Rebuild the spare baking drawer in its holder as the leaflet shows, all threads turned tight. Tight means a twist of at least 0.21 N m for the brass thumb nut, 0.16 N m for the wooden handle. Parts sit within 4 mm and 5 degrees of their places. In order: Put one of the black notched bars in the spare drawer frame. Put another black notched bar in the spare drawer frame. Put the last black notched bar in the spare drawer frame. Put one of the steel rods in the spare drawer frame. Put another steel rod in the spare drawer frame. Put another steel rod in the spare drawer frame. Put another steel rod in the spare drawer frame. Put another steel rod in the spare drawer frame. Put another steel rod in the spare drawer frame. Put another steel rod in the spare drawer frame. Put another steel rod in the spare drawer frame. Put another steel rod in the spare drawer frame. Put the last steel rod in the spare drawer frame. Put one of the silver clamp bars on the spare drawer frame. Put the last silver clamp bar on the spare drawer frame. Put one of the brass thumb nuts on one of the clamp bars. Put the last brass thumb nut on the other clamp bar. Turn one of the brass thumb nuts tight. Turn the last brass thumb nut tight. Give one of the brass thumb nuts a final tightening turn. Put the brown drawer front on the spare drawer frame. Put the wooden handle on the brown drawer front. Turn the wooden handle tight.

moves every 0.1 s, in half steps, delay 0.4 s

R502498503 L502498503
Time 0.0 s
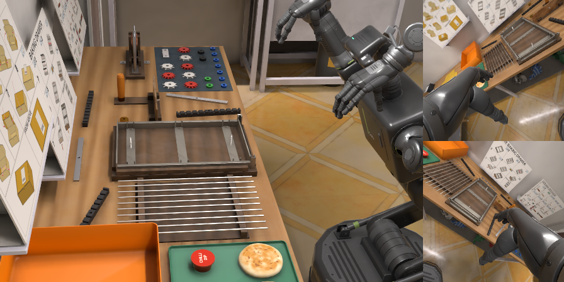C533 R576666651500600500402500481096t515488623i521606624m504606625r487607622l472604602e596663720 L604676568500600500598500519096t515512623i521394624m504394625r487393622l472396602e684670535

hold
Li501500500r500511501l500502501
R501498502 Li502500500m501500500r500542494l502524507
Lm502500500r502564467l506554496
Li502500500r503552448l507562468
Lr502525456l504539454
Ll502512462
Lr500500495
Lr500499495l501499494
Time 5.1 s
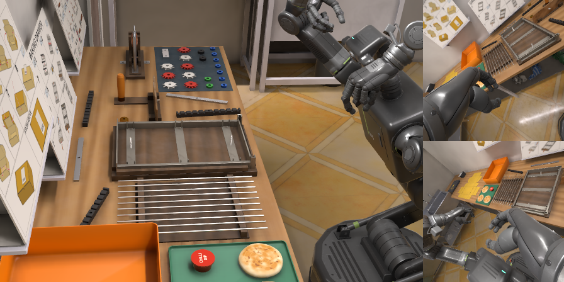C533 R596646635557543430418537455024t515527624i524566625m506566625r490540566l479539559e585678730 L604675568500600500598500519024t515473624i524434625m506434625r490460566l479461559e684669535

L500500500500504500500
L495504494500512497500e495504496
L489508483501520494500e494506492
L483512475502530493500e491510489
L477516467504538495500e491514485
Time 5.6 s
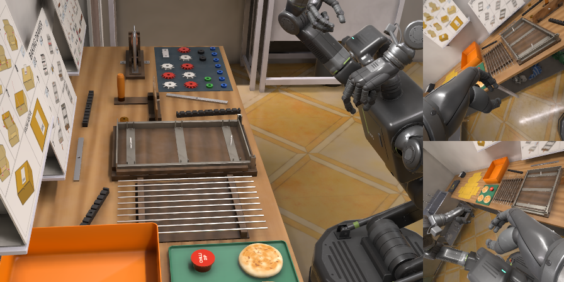C533 R597646635557543430418537455024t515527624i524566625m506566625r490540566l479539559e585678730 L605675568500600500598500519024t515473624i524434625m506434625r490460566l479461559e684669535

L474522460503544498500e488518481
L471522456504546502500e488518481
L469524453504544505500e488518481
L470524455503540508500e489518483
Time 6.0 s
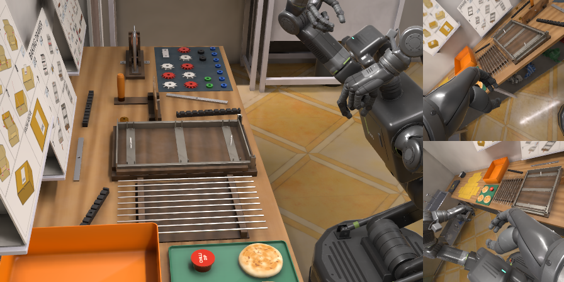C533 R597646635557543430418537455024t515527624i524566625m506566625r490540566l479539559e585678730 L602678564504600501600496502024t515473624i524434625m506434625r490460566l479461559e683670534

L475520458503534510500e491516485
L477518464501528512500e493516488
L485512474500518510500e494510492
L493506488499510506500e496506495
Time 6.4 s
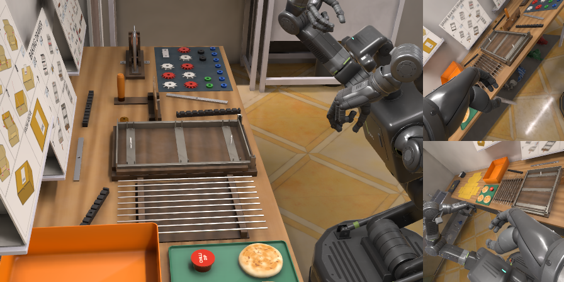C533 R597646635557543430418537455024t515527624i524566625m506566625r490540566l479539559e585678730 L595683554504600502595497470024t515473624i524434625m506434625r490460566l479461559e681674530

hold
L502498503500500500500
hold
hold
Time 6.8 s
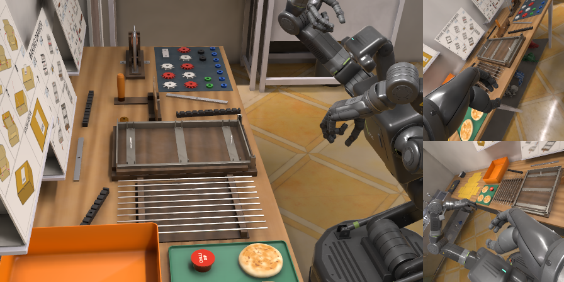C533 R596646635557543430418537455024t515527624i524566625m506566625r490540566l479539559e585678730 L591687547498600504589504454024t515473624i524434625m506434625r490460566l479461559e679677527

L501498502
L504506492506500501500
L506522475513502500500
L506536462520504500500
L504534466518504501500
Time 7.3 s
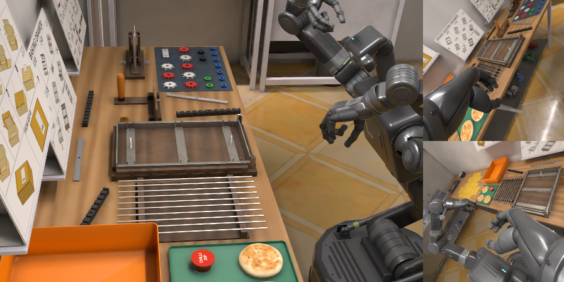C533 R597646635557543430418537455024t515527624i524566625m506566625r490540566l479539559e585678730 L591687547497600504588504453024t515473624i524434625m506434625r490460566l479461559e679677527

L502520483511502501500
hold
hold
hold
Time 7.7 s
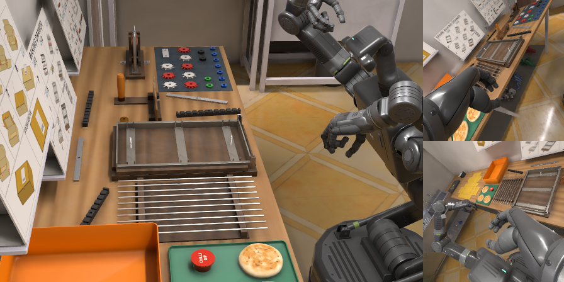C533 R597646635557543430418537455024t515527624i524566625m506566625r490540566l479539559e585678730 L591693542497599514588509453024t515473624i524434625m506434625r490460566l479461559e679684523

hold
L501502502502500499500
L498506501503502498500e498498501
L498508501504504499500e497498500
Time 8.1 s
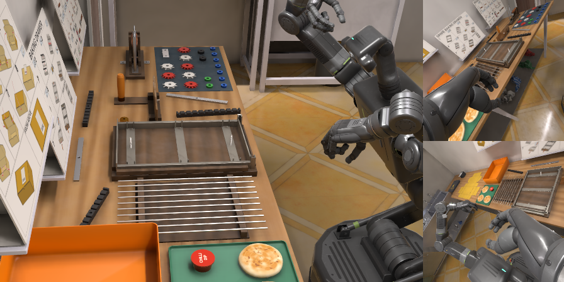C533 R597646635557543430418537455024t515527624i524566625m506566625r490540566l479539559e585678730 L591694541497598517587511452024t515473624i524434625m506434625r490460566l479461559e680688521

L500504503
hold
hold
hold
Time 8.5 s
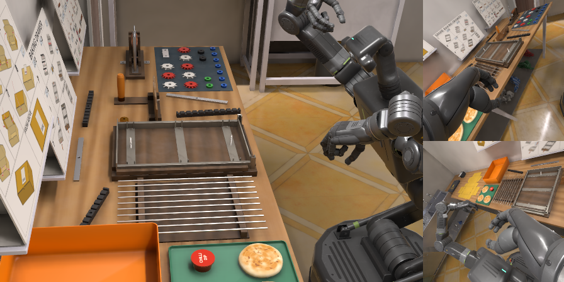C533 R597646635557543430418537455024t515527624i524566625m506566625r490540566l479539559e585678730 L591695540498598519587511452024t515473624i524434625m506434625r490460566l479461559e679688521

R502498503497500500500
R506494501496500498500
R510488497493498491500e501500502
R516476495488496484500e502500503
R522466493482496476500e501502504
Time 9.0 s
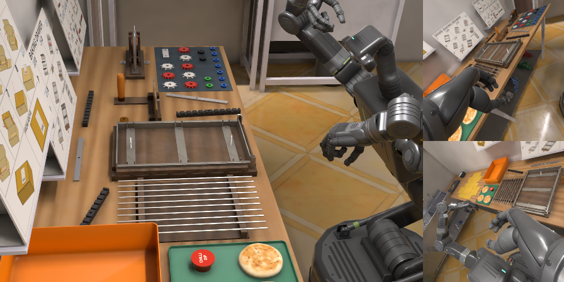C533 R597646635558543430418537455024t515527624i524566625m506566625r490540566l479539559e585678730 L591696541498598519587512451024t515473624i524434625m506434625r490460566l479461559e680688520

R528454494475494468500e499504506
R531440494471492459500e498506507
R529428498466490450500e498506507
R525416503463490443500e499508508
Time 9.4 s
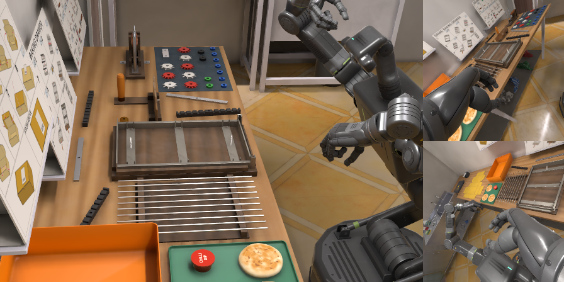C533 R599642634562533429422540451024t515527624i524566625m506566625r490540566l479539559e585678730 L591696541498598519587512451024t515473624i524434625m506434625r490460566l479461559e679688520

R519406511461488434500e497512510
R506396521459486425500e499510511
R492390532459486418500e500508513
R474392541458484411500e500510513
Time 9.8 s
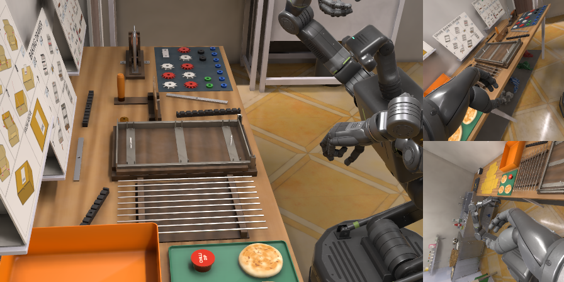C533 R605628632571496429440550438024t515527624i524566625m506566625r490540566l479539559e585678732 L591696541498598519586512451024t515473624i524434625m506434625r490460566l479461559e680688520

R452396550459482405500e499512511
R430408557461480404500e499510511
R414420562459480402500e499510511
R399436563461480401500e499510511
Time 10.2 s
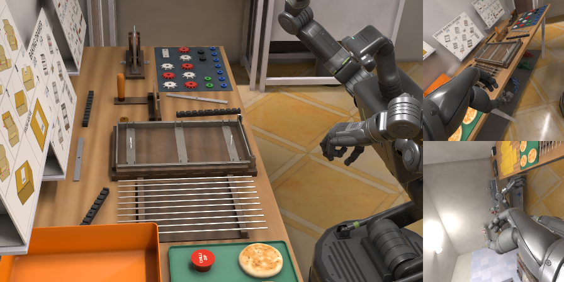C533 R605604637559441445477554419024t515527624i524566625m506566625r490540566l479539559e585679734 L591696541498598519586512451024t515473624i524434625m506434625r490460566l479461559e680688520

R385460561461480401500
R381482559462480405500
R381504555464482409500
R390520550467484415500e499508508
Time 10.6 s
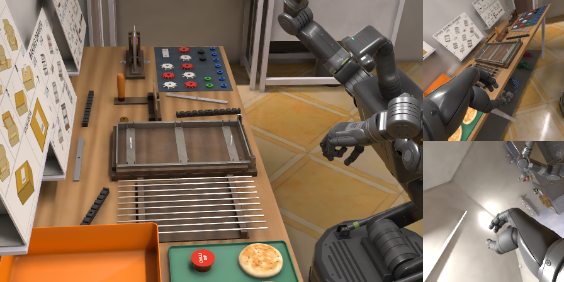C533 R587584649507404472521529407024t515527624i524566625m506566625r490540566l479539559e586681736 L591696541498598519587512451024t515473624i524434625m506434625r490460566l479461559e680688520

R400532545467486422500e496510505
R411542536472488431500e496510505
R425544531475492438500
R440544527478494446500
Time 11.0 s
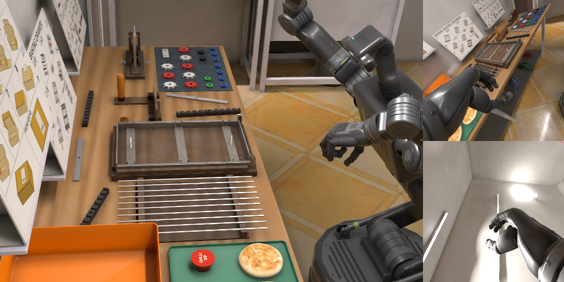C533 R559582661446416492539484409024t515527624i524566625m506566625r490540566l479539559e586682739 L591696541498598519587512451024t515473624i524434625m506434625r490460566l479461559e680688520

R456540522481496456500
R467534516486496465500
R479522512490498477500
R489512509496500488500
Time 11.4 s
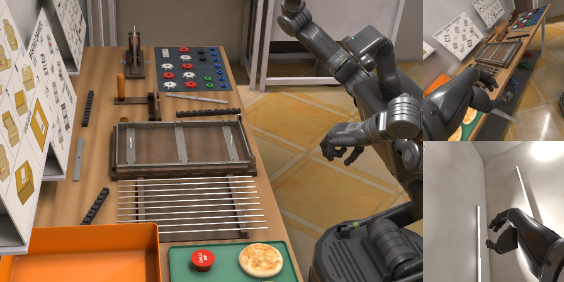C533 R539593668413451499529450419024t515527624i524566625m506566625r490540566l479539559e586684740 L591696541498598519587512451024t515473624i524434625m506434625r490460566l479461559e680688520

hold
hold
hold
hold
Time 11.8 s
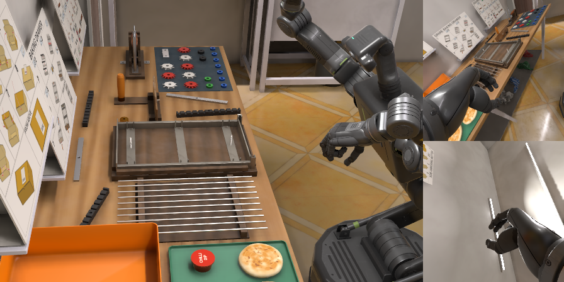C533 R532600670404471501518437424024t515527624i524566625m506566625r490540566l479539559e586685741 L591696541498598519587512451024t515473624i524434625m506434625r490460566l479461559e680688520

B501500500
B507502499
B517504497
B528506495
B538508494
B546510493
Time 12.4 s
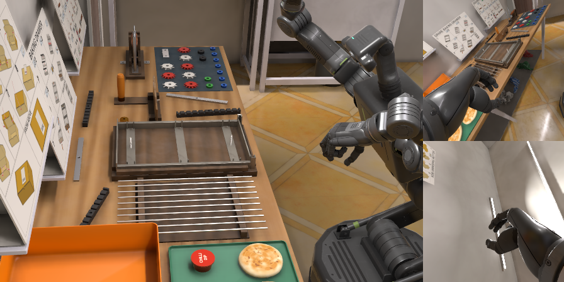C533 R532600670404472501518437424024t515527624i524566625m506566625r490540566l479539559e586685741 L591696541498598519587512451024t515473624i524434625m506434625r490460566l479461559e679688520

B553511491
B557512491
B560513490
B559513490
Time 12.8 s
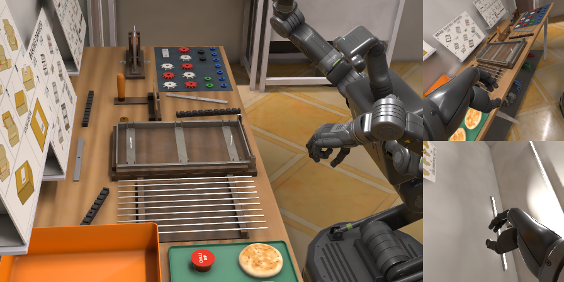C533 R522601668404472502517437424024t515527624i524566625m506566625r490540566l479539559e576685738 L579696538498598519586512450024t515473624i524434625m506434625r490460566l479461559e667688516

B557512490
B554511491
B548510492
B540509494
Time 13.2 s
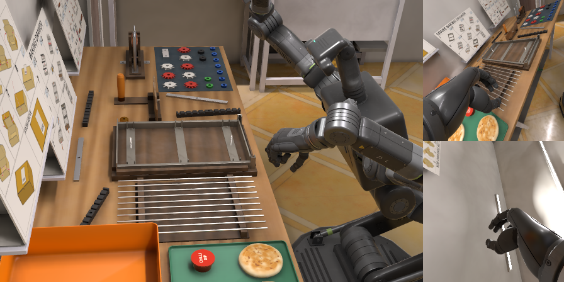C533 R500601663404472505515437424024t515527624i524566625m506566625r490540566l479539559e556685731 L553696531498598519585512448024t515473624i524434625m506434625r490460566l479461559e641688507

B532507495
B521505497
B511502498
hold
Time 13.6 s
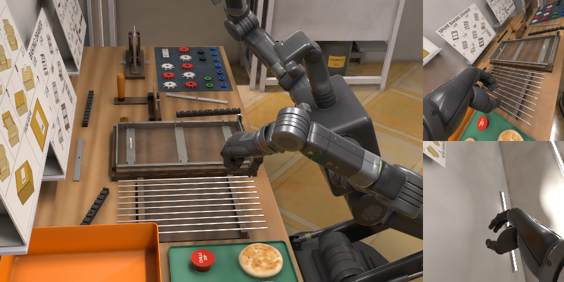C533 R478601658404472507512437423024t515527624i524566625m506566625r490540566l479539559e537685726 L528696525499598520583512446024t515473624i524434625m506434625r490460566l479461559e616688499

hold
hold
hold
hold
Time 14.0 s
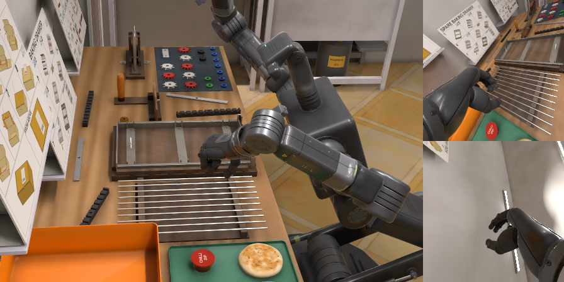C533 R469601656404472508512437423024t515527624i524566625m506566625r490540566l479539559e528685723 L517696523499598520582512445024t515473624i524434625m506434625r490460566l479461559e605688496

hold
hold
hold
hold
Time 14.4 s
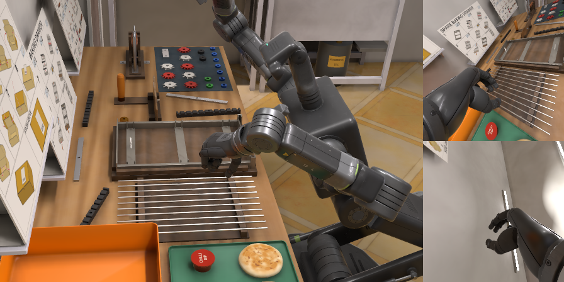C533 R469600657404472508512437423024t515527624i524566625m506566625r490540566l479539559e528685723 L518696523499598520582512445024t515473624i524434625m506434625r490460566l479461559e604688496

hold
R504494502 L502494503
R512478503500500503500e489496489 L507478502e498494494
R519456505e481486479 L510458503500500503500e501478492
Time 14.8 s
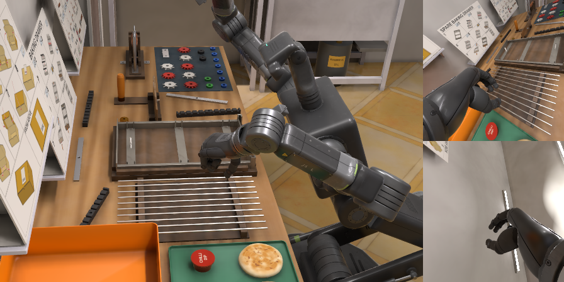C533 R469600657404472508512437423024t515527624i524566625m506566625r490540566l479539559e528685723 L518696523499598520582512445024t515473624i524434625m506434625r490460566l479461559e604688496

R519442505e485474474 L511444501e504456495
R511440504e491466472 L508440504e503442500
R500446503e494466472 L501446502e501438504
R493456501e496470478 L496456501e501444504
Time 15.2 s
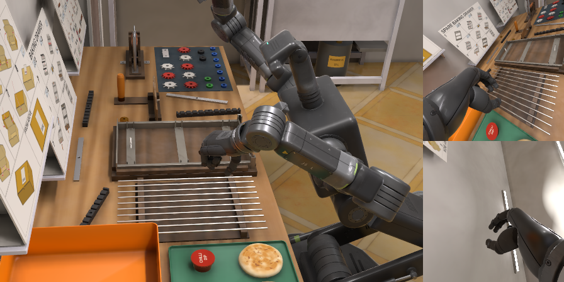C533 R470597657405471508512437423024t515527624i524566625m506566625r490540566l479539559e527684722 L518693523499598520582512445024t515473624i524434625m506434625r490460566l479461559e604688496

R488468501e495478481 L494466502e501452502
R488478501e496484485 L494474502e502454499
R488492501499500498500e493498488 L496488501499500498500e500470497
R493502501e493504491 L498500501
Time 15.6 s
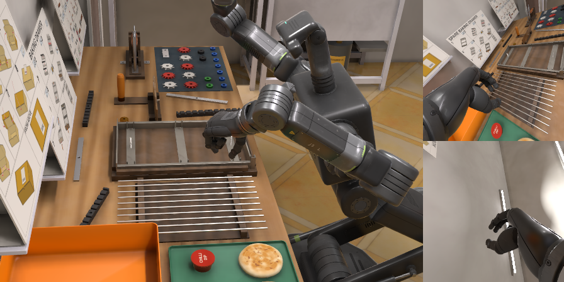C533 R472585657405471508513437423024t515527624i524566625m506566625r490540566l479539559e526677717 L519681523498598519582513445024t515473624i524434625m506434625r490460566l479461559e605677495

R494504502e494504492
hold
hold
R518516506504498492500
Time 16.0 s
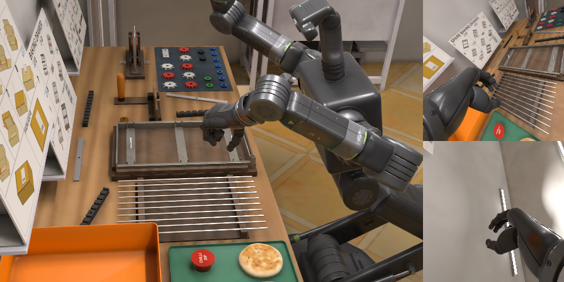C533 R470582657404472508512437423024t515527624i524566625m506566625r490540566l479539559e525674714 L518678523499598519582511444024t515473624i524434625m506434625r490460566l479461559e606668495

R523542510508494484500
R525568513512490476500
R527584515512488470500
R531590514514486466500
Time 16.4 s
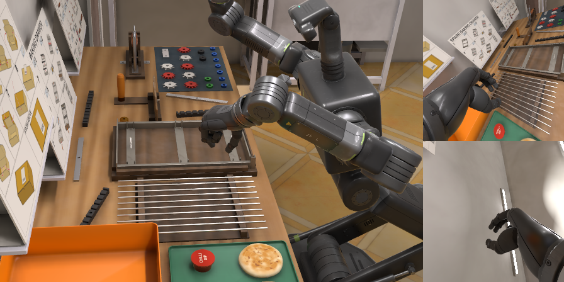C533 R469583657404472508512437423024t515527624i524566625m506566625r490540566l479539559e524675713 L517678523499598519582511444024t515473624i524434625m506434625r490460566l479461559e605668495

R531592514515486463500
R531590514515486463500
R531592514515486463500
R531592514514486466500
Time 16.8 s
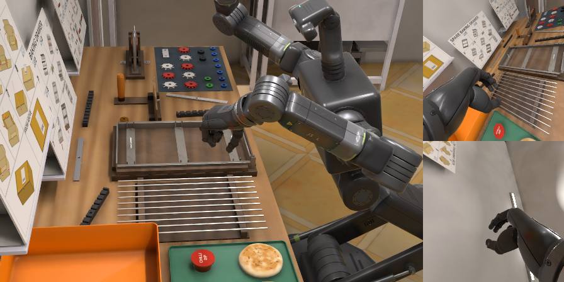C533 R474599659401490499506442419024t515527624i524566625m506566625r490540566l479539559e528678722 L518678523499598519582511444024t515473624i524434625m506434625r490460566l479461559e605668495

R530592512514488466500
R530590512515488463500
R529590511515486463500e525518529
R529592511514486466500e529520531
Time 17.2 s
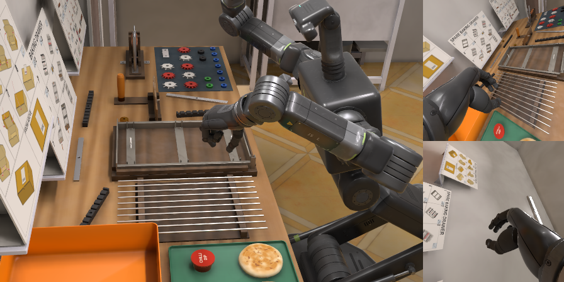C533 R480620661402516490501451413024t515527624i524566625m506566625r490540566l479539559e533683732 L518678523499598519582512444024t515473624i524434625m506434625r490460566l479461559e605668495

R527592512514488466500
R527592512515486463500
R527592512515486463500
R527594512515486463500
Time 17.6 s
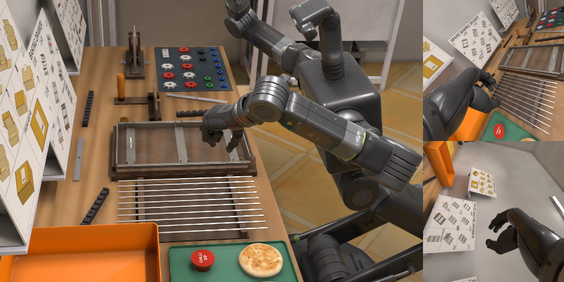C533 R486641663410540484499460408024t515527624i524566625m506566625r490540566l479539559e539688739 L518678523499598519582512444024t515473624i524434625m506434625r490460566l479461559e605668495

R526592510514488466500
R527594509514488466500
R527594509516486465500
R526594510516486465500
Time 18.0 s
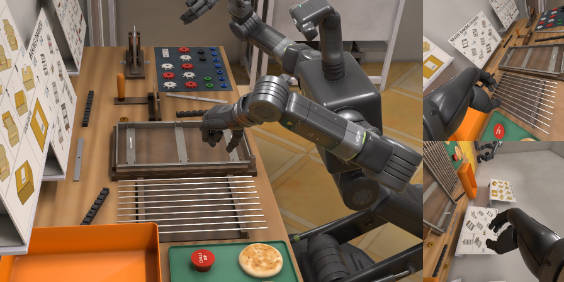C533 R492662665425563482499471404024t515527624i524566625m506566625r490540566l479539559e544693744 L518678523499598519582511444024t515473624i524434625m506434625r490460566l479461559e605668495

R526594510515486463500e517516512
R526596510513488465500e516518511
R526594508514488466500e511520507
R526596508514486466500
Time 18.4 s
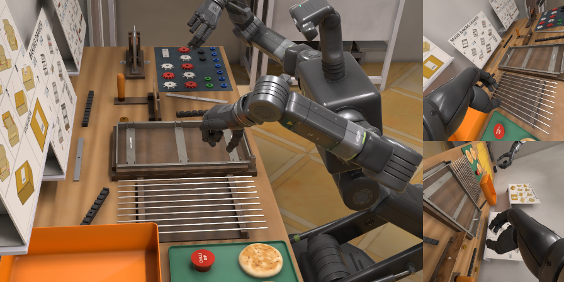C533 R498682667444581483503482402024t515527624i524566625m506566625r490540566l479539559e547699748 L518678523499598519582511444024t515473624i524434625m506434625r490460566l479461559e605668495

R526594508514486466500
R525596509514488466500
R523592507514488466500
R521584507514488472500
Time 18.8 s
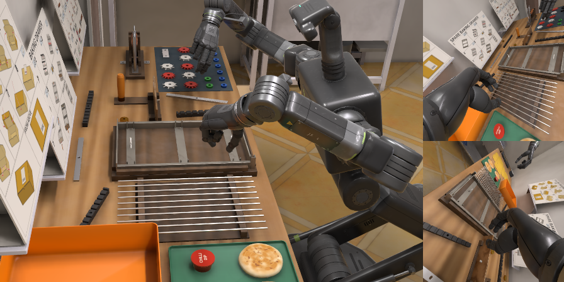C533 R504703669467594488508491401024t515527624i524566625m506566625r490540566l479539559e550703750 L518678523499598519582512444024t515473624i524434625m506434625r490460566l479461559e605668495

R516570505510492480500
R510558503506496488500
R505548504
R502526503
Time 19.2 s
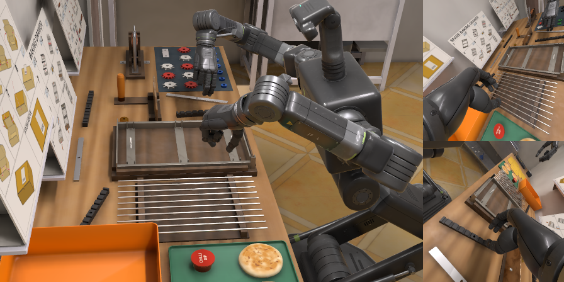C533 R510724671492600497516498401024t515527624i524566625m506566625r490540566l479539559e550708750 L518678523499598519582511444024t515473624i524434625m506434625r490460566l479461559e605668495

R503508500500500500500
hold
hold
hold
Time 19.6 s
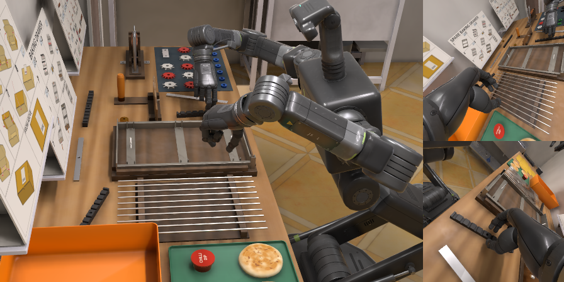C533 R512736671500600500519500402024t515527624i524566625m506566625r490540566l479539559e551712749 L518678523499598519582511444024t515473624i524434625m506434625r490460566l479461559e605668495

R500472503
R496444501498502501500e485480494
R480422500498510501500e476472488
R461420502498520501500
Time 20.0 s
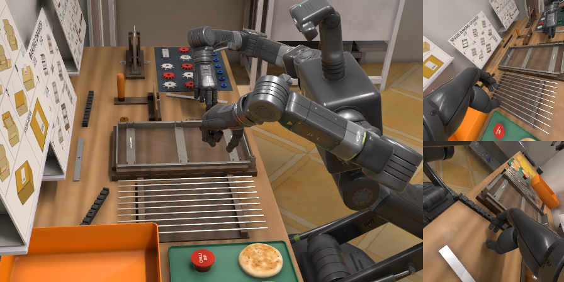C533 R512736671500600501519501402024t515527624i524566625m506566625r490540566l479539559e551713749 L518678523499598519582511444024t515473624i524434625m506434625r490460566l479461559e605668495

R441442503497530502500
R430472501495536504500
R423490502495538504500
R423496502495538504500
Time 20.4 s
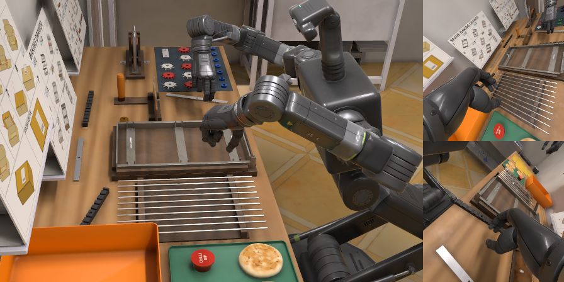C533 R509725671499600500514500401024t515527624i524566625m506566625r490540566l479539559e548709748 L518678523499598519582511444024t515473624i524434625m506434625r490460566l479461559e605668495

R423498502495538504500
R423500502496538505500
R423500502496538505500e485494487
R424498501496538505500
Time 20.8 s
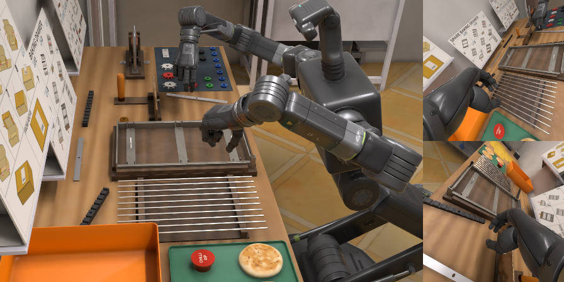C533 R493719671498600497489497401024t515527624i524566625m506566625r490540566l479539559e543707745 L518678523499598519582511444024t515473624i524434625m506434625r490460566l479461559e605668495

R424496501496540505500
R423498502496540505500
R423498502496540505500
R423500502496538505500
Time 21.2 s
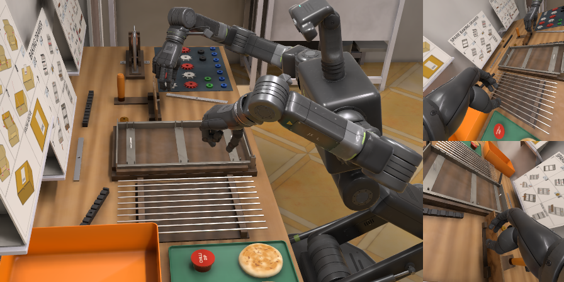C533 R477719671494600495463494407024t515527624i524566625m506566625r490540566l479539559e539707741 L518678523499598519582511444024t515473624i524434625m506434625r490460566l479461559e605668495

R423500502496538505500
R422498500496538505500
R424498501496538505500
R424498501496540505500e472488464
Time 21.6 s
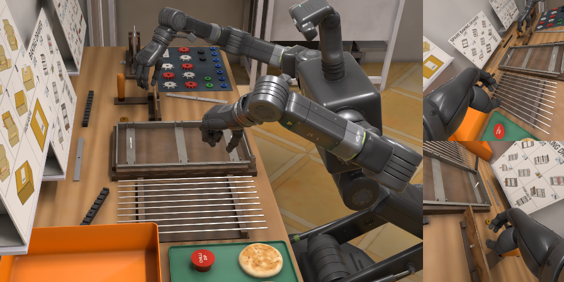C533 R460719671491599495438490422024t515527624i524566625m506566625r490540566l479539559e534706737 L518678523499598519582511444024t515473624i524434625m506434625r490460566l479461559e605668495

R423498502496540505500e471486459
R422498500496540505500e468486452
R422498500496538505500e467488445
R424498501496538505500e468486439
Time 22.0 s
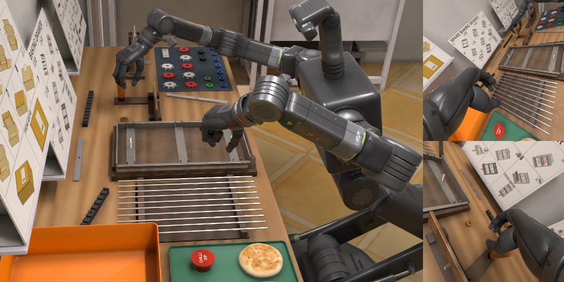C533 R444719671487599495420487442024t515527624i524566625m506566625r490540566l479539559e528705729 L518678523499598519582511444024t515473624i524434625m506434625r490460566l479461559e605668495

R427496501496538505500e470484435
R433502502496536505500e470484432
R444518500498528504500
R460536501498520504500
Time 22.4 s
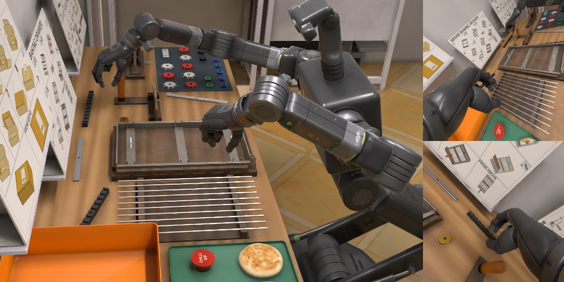C533 R427719671484599496407483467024t515527624i524566625m506566625r490540566l479539559e522702719 L518678523499598519582511444024t515473624i524434625m506434625r490460566l479461559e605668495

R480552503500512503500
R492562503
R501560502
R503548500
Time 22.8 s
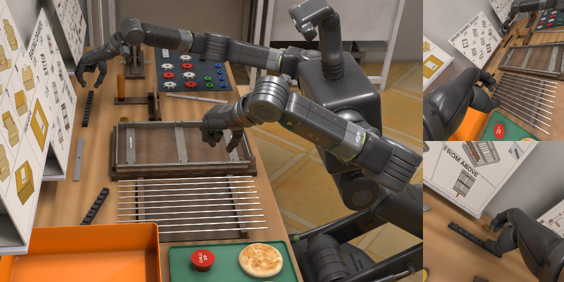C533 R414721670481598498402481489024t515527624i524566625m506566625r490540566l479539559e516699706 L518678523499598519582511444024t515473624i524434625m506434625r490460566l479461559e605668495

R503526500
hold
hold
hold
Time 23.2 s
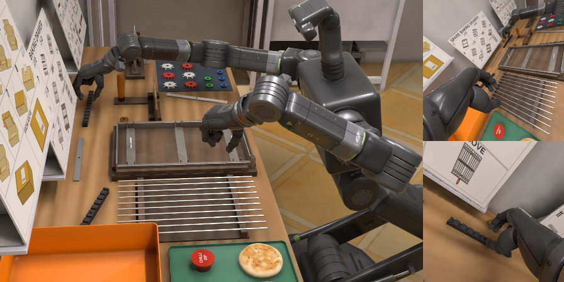C533 R412734670480598498402480493024t515527624i524566625m506566625r490540566l479539559e516705705 L518678523499598519582511444024t515473624i524434625m506434625r490460566l479461559e605668495

hold
R502510503
R504522502
R502528503
R502524503
